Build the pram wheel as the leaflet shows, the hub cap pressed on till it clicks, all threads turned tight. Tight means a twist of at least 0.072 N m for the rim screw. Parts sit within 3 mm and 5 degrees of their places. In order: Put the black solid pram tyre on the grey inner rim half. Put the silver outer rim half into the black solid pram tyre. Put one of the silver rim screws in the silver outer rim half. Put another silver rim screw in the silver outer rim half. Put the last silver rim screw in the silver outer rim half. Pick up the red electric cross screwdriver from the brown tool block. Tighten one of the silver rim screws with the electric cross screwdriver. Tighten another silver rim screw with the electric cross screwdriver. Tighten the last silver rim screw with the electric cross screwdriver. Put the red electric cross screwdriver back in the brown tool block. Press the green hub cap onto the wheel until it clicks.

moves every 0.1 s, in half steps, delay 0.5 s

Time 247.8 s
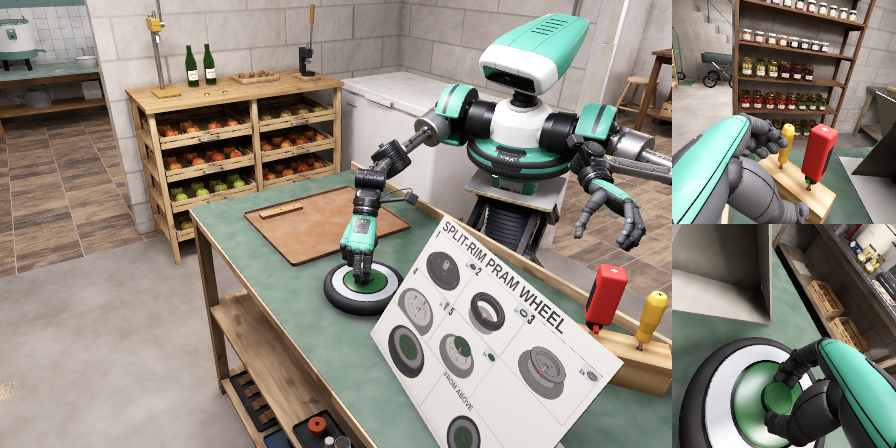C529 R518667481501600499472499404033t515521624i524568626m506569625r490543556l478541551e541635586 L631625454451564440441526576068t515495625i521412626m504412625r487411622l473413610e722618507

R500500500
R500494500
R500492500
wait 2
R502496502t501510498i499495499m500496499
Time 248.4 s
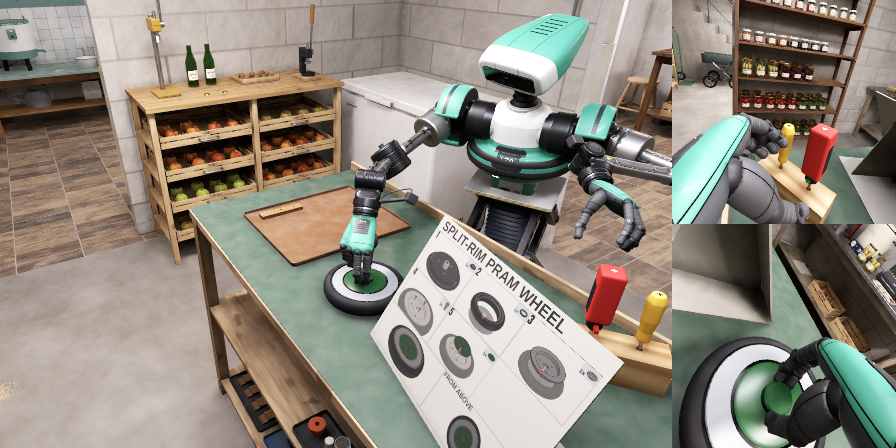C529 R518666481501600499472499404033t515521624i524568626m506569624r490543556l478541551e541635586 L631625453452564440441526576068t515495625i521412626m504412625r487411622l473413610e722618507

R502498502t500499500i500499500m500499500
Ri500501500m500501500
Rt500499500i500502500m500502500
Rt500499500i500502500m500502500
Rt500498500i500503500m500503500
